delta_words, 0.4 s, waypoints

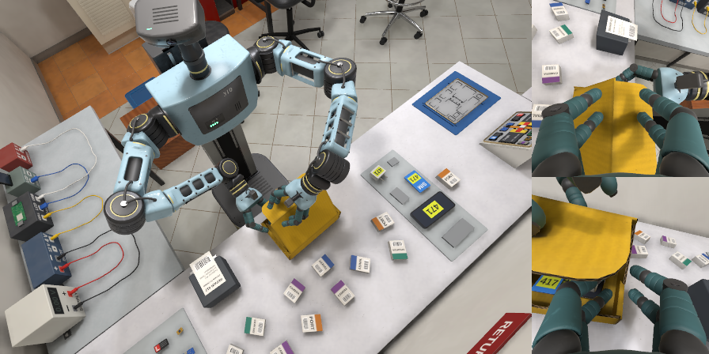R -107 851 243, 55 48 -68, -70 -18 -69, 22, tips 18 -18 131, 19 20 131, -19 19 131, -19 -19 132. L -54 762 256, -60 76 -23, -60 -25 76, 48, tips 19 32 131, 19 -32 131, -19 -32 131, -19 32 131. Base. Camera 962, -12 89 44, 99 13 0

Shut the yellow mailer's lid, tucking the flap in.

R left 17 up 2 away 19 tipaway 5 cw 1 tipleft 6 close 1t500499500i500499500m500500500r500500500 L right 0i500499500m500500500r500501500 B500500500
